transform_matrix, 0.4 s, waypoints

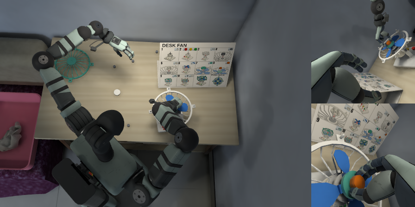R 483 2 183, 0 1 -100, 100 1 0, 23, tips 12 20 104, 20 55 105, 4 56 105, -9 37 47. L 462 336 312, 16 -36 -92, -33 86 -39, 53, tips 12 -6 104, 20 -72 105, 5 -72 105, -8 -34 55. Base. Camera -7 -260 1580, 29 23 -93, 71 -70 5
right matrix: -0.013 1.000 0.003 0.483 1.000 0.013 0.007 0.002 0.006 0.004 -1.000 0.183; gripper: 0.023; thumb: 0.012 0.020 0.104; index: 0.020 0.055 0.105; middle: 0.004 0.056 0.105; ring: -0.009 0.037 0.047
left matrix: -0.931 -0.331 0.155 0.462 -0.366 0.859 -0.360 0.336 -0.014 -0.391 -0.920 0.312; gripper: 0.053; thumb: 0.012 -0.006 0.104; index: 0.020 -0.072 0.105; middle: 0.005 -0.072 0.105; ring: -0.008 -0.034 0.055
base: 0.000 0.000 0.000

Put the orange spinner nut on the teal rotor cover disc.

right matrix: 0.112 0.994 0.006 0.483 0.994 -0.112 -0.001 0.001 0.000 0.006 -1.000 0.182; gripper: 0.027; thumb: 0.011 0.017 0.105; index: 0.020 0.057 0.106; middle: 0.004 0.059 0.105; ring: -0.009 0.036 0.047
left matrix: -0.931 -0.331 0.155 0.462 -0.365 0.859 -0.358 0.335 -0.014 -0.390 -0.921 0.313; thumb: 0.012 -0.007 0.104; index: 0.020 -0.073 0.105; ring: -0.008 -0.034 0.056
